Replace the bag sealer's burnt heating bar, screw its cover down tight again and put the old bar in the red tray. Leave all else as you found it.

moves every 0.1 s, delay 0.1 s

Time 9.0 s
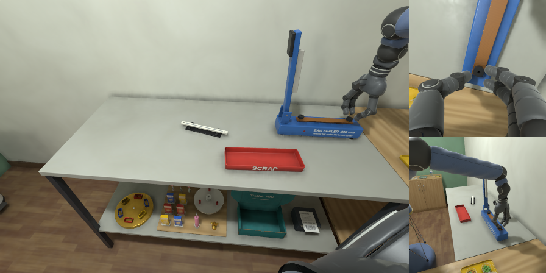C541 R664619424500600500490500599026t500475676i515524678m485524678e664499318

R500508499i500496501m500496501
R499504498t500502501i500496501m500496501
Rt500504501i500501500m500495500
Rt500504500m500494499
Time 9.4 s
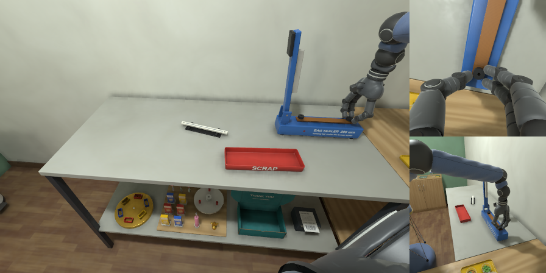C541 R664623424500600499493501600020t500478676i515522679m485520678e665502318

Rt500505500m500494500
Rt500501500m500495500
Rm500495500
Rm500494500
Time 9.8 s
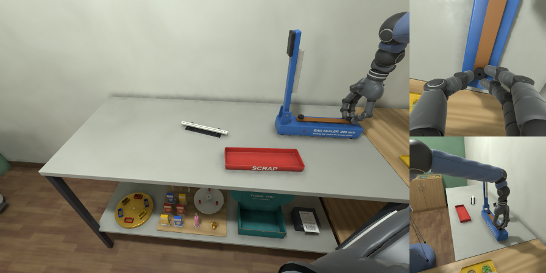C541 R664623424500600499493501600015t500481677i515523678m485514679e665502318

Rm500494500
R499498499500497500500t500502499m500498499
R499498499501479500500t500506498i500496499m500496498
R499499499501459500500t500510496i500493498m500493496
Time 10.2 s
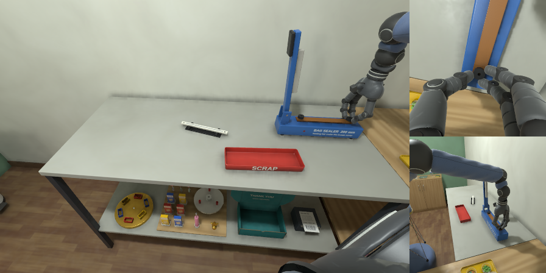C541 R664623424500600499487501599014t500480677i515523678m485511679e665502319

R499498499500449500500t500512495i500491497m500492496e484480510
R499498499500447499500t500511496
R498497499500446500500m500492496
R498497498500445500500m500492497
